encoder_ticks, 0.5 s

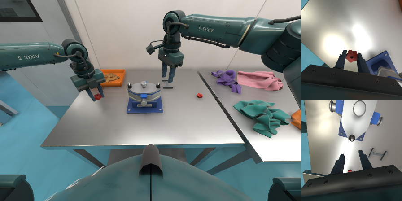R joints 107 18 -98 73 -74 92 -65, 532 -79 177, 1 0 -100, 88 47 0, 42. L joints 113 50 -114 101 -77 82 88, 467 256 110, 0 1 -100, 67 -74 -1, 31. Torso joints 366. Base. Head 0 45. Camera 111 0 436, 71 0 -70, 0 -100 0
3270,2257,927,2876,1208,3096,1311,42,3331,2622,756,3194,1170,2985,3054,31,366,0,0,2048,2049,2556

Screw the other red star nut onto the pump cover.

3213,2398,910,2885,1147,3069,1024,42,3365,2434,821,3087,1261,3040,3114,0,366,0,0,2048,2048,2556
